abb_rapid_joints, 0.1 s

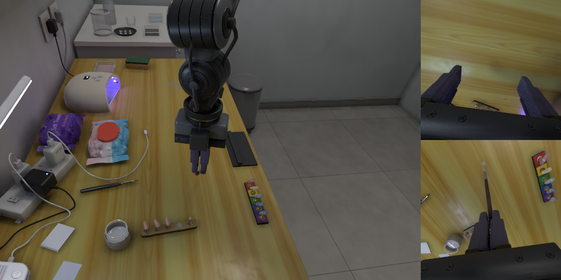R joints 84 37 -118 99 -60 -9 76, 439 -216 124, 0 0 -100, -96 27 0, 7. L joints -1 3 -14 106 3 -98 12, 434 167 116, 12 0 -99, 0 100 0, 94. Torso joints 500. Base. Camera 512 207 540, -16 -76 -63, -99 16 7
T_ROB_R: MoveAbsJ [83.8,37.3,-117.8,98.7,-59.6,-9.3,75.6], vmax, fine, tool0;
T_ROB_R: g_MoveTo 7.2;
T_ROB_L: MoveAbsJ [-1.3,2.6,-14.3,106.3,2.8,-97.8,11.8], vmax, fine, tool0;
T_ROB_L: g_MoveTo 94.0;
Set_torso [500.1];
Set_base [0.0,0.0,0.0];

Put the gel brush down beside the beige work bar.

T_ROB_R: MoveAbsJ [85.9,36.0,-120.3,95.9,-57.9,-6.4,58.9], vmax, fine, tool0;
T_ROB_R: g_MoveTo 7.0;
T_ROB_L: MoveAbsJ [-1.2,2.6,-14.3,106.5,2.8,-98.1,11.8], vmax, fine, tool0;
Set_torso [498.1];
Set_base [0.0,0.2,0.0];
